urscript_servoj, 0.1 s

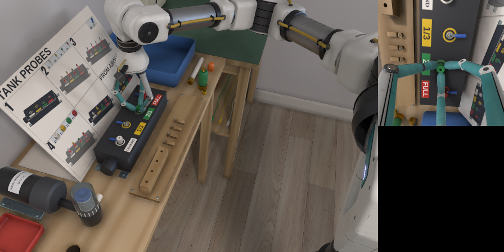R joints 88 38 -76 101 85 -100 79, 632 -156 80, 0 0 -100, 95 -30 0, 16, tips 0 -14 199, 11 8 199, -13 8 199. Torso joints 264. Base. Camera 204 397 741, 29 -61 -73, -90 -44 1
servoj([1.5421, 0.6644, -1.3246, 1.7633, 1.4806, -1.7460, 1.3800])
rq_move(232)
set_thumb([0.000, -0.014, 0.199])
set_index([0.011, 0.008, 0.199])
set_middle([-0.013, 0.008, 0.199])
set_torso([0.264])
set_base([0.000, 0.000, 0.0000])

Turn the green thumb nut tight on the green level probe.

servoj([1.5569, 0.6701, -1.3463, 1.7627, 1.4946, -1.7287, 0.6804])
rq_move(229)
set_thumb([0.000, -0.015, 0.199])
set_index([0.013, 0.008, 0.199])
set_middle([-0.014, 0.008, 0.199])
set_base([0.000, 0.000, -0.0002])
